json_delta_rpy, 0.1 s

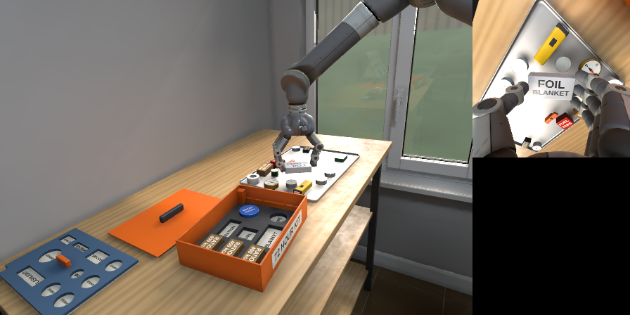R 689 -79 78, 2 1 -100, 83 56 2, 86, tips 0 -55 176, 30 53 178, 0 54 178, -30 53 178. Base. Camera 260 825 484, 57 -74 -35, -81 -58 -9

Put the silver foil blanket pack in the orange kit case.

{"arm": {"position": {"x": -5.7, "y": 21.9, "z": 6.1}, "rotation": {"roll": 0.2, "pitch": -0.2, "yaw": 4.0}, "grip": 0.47, "index": {"index_x": 0.0, "index_y": 1.3, "index_z": 0.1}, "ring": {"ring_x": 0.0, "ring_y": 1.3, "ring_z": 0.1}}}
